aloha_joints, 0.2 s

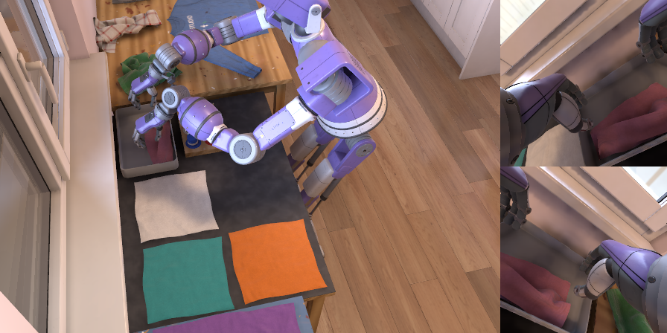R joints 64 38 -43 95 29 -71 39, 598 -199 97, 4 0 -100, 100 -1 4, 33, tips 15 23 124, 21 71 125, 4 71 125, -13 71 122. L joints 72 7 -55 81 13 -81 52, 600 -24 98, 4 0 -100, -100 1 -4, 32, tips 15 -23 124, 21 -71 125, 4 -70 125, -13 -71 122. Torso joints 454. Base. Camera 519 1186 1392, -14 -61 -78, -97 23 -1
[1.265, 0.129, -0.957, 1.417, 0.219, -1.413, 0.905, 0.33, 0.015, -0.023, 0.124, 0.021, -0.071, 0.125, 0.004, -0.070, 0.125, -0.013, -0.071, 0.122, 1.122, 0.655, -0.751, 1.653, 0.512, -1.239, 0.684, 0.34, 0.015, 0.023, 0.124, 0.021, 0.071, 0.125, 0.004, 0.071, 0.125, -0.013, 0.071, 0.122, 0.454, 0.000, 0.000, 0.000]

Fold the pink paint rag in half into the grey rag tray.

[1.294, 0.103, -0.946, 1.332, 0.231, -1.370, 0.880, 0.33, 0.015, -0.024, 0.124, 0.021, -0.071, 0.125, 0.004, -0.070, 0.125, -0.013, -0.071, 0.121, 1.156, 0.622, -0.755, 1.580, 0.517, -1.219, 0.652, 0.34, 0.015, 0.023, 0.124, 0.021, 0.070, 0.125, 0.004, 0.071, 0.125, -0.013, 0.071, 0.122, 0.454, 0.000, 0.000, 0.000]
